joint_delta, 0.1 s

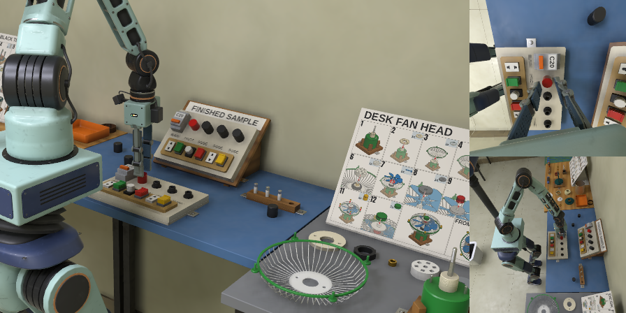R joints -33 36 -28 125 38 27 50, 414 58 69, 0 0 -100, 97 26 0, 34. Torso joints 401. Base. Camera -805 -987 704, 79 50 -35, 54 -84 5

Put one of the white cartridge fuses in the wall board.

R527488478484475531482500 B500500500
